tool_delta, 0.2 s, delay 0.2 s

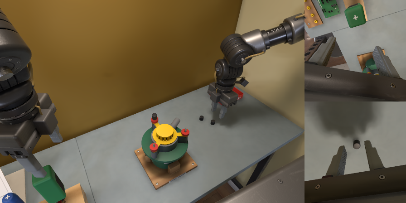R 250 570 593, 0 100 0, 47 0 -88, 36. L -233 339 242, 0 100 0, 3 0 100, 74. Camera 1432, -3 65 76, 100 4 0

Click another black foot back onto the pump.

R491500519500500500500 L500500500500500500500
